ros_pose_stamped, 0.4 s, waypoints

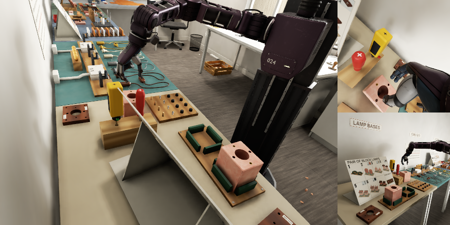R 602 -335 194, -25 9 -96, 90 -34 -26, 40, tips 13 13 104, 20 66 105, 5 66 105, -9 34 55, -18 33 50. Base. Camera 1009 210 519, -62 -54 -57, -70 70 10
pose: {position: {x: 0.6017, y: -0.3349, z: 0.1938}, orientation: {x: -0.816, y: -0.562, z: 0.076, w: 0.109}}
gripper: {position: 0.0398}
thumb: {thumb_x: 0.0128, thumb_y: 0.0132, thumb_z: 0.1045}
index: {index_x: 0.0200, index_y: 0.0655, index_z: 0.1053}
middle: {middle_x: 0.0054, middle_y: 0.0656, middle_z: 0.1051}
ring: {ring_x: -0.0087, ring_y: 0.0335, ring_z: 0.0554}
little: {little_x: -0.0176, little_y: 0.0326, little_z: 0.0496}
base: {forward: 0.0000, left: 0.0000, turn_left: 0.000}

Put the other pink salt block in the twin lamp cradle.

pose: {position: {x: 0.6143, y: -0.3664, z: 0.1331}, orientation: {x: -0.852, y: -0.507, z: 0.067, w: 0.111}}
gripper: {position: 0.0399}
thumb: {thumb_x: 0.0128, thumb_y: 0.0134, thumb_z: 0.1045}
index: {index_x: 0.0200, index_y: 0.0654, index_z: 0.1053}
ring: {ring_x: -0.0087, ring_y: 0.0336, ring_z: 0.0553}
little: {little_x: -0.0173, little_y: 0.0325, little_z: 0.0496}
base: {forward: 0.0002, left: 0.0000, turn_left: 0.000}
